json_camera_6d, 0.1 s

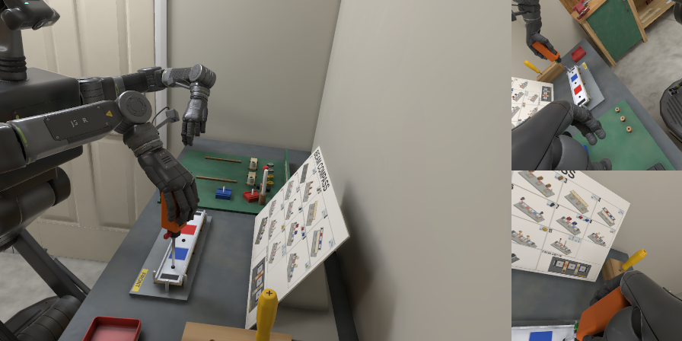R -165 84 732, -6 89 46, 85 29 -44, 36, tips 12 21 124, 22 70 126, 5 73 125, -12 75 120, -28 68 109. L -224 -104 1166, -11 90 42, 6 -42 91, 25, tips 15 -26 125, 24 -67 125, 6 -67 125, -10 -40 66, -21 -39 59. Base. Camera 593, 11 -90 -43
{"right": {"position": [-0.165, 0.084, 0.732], "rotation": [0.522, -0.363, 0.772, 0.851, 0.288, -0.440], "gripper": 0.036, "thumb": [0.012, 0.021, 0.124], "index": [0.022, 0.070, 0.126], "middle": [0.005, 0.073, 0.125], "ring": [-0.012, 0.075, 0.120], "little": [-0.028, 0.068, 0.109]}, "left": {"position": [-0.224, -0.104, 1.166], "rotation": [-0.993, -0.122, 0.006, 0.056, -0.418, 0.907], "gripper": 0.025, "thumb": [0.015, -0.026, 0.125], "index": [0.024, -0.067, 0.125], "middle": [0.006, -0.067, 0.125], "ring": [-0.010, -0.040, 0.066], "little": [-0.021, -0.039, 0.059]}, "base": [0.000, 0.000, 0.000]}

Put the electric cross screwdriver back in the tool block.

{"right": {"position": [-0.168, 0.088, 0.732], "rotation": [0.453, -0.384, 0.804, 0.888, 0.271, -0.371], "gripper": 0.020, "thumb": [0.025, 0.065, 0.105], "index": [0.021, 0.047, 0.117], "middle": [0.004, 0.059, 0.120], "ring": [-0.012, 0.064, 0.117], "little": [-0.028, 0.067, 0.109]}, "left": {"position": [-0.223, -0.104, 1.166], "rotation": [-0.992, -0.123, 0.005, 0.056, -0.419, 0.906], "gripper": 0.025, "thumb": [0.015, -0.027, 0.124], "index": [0.024, -0.067, 0.125], "middle": [0.006, -0.067, 0.125], "ring": [-0.010, -0.040, 0.066], "little": [-0.021, -0.039, 0.059]}, "base": [0.000, 0.000, 0.000]}
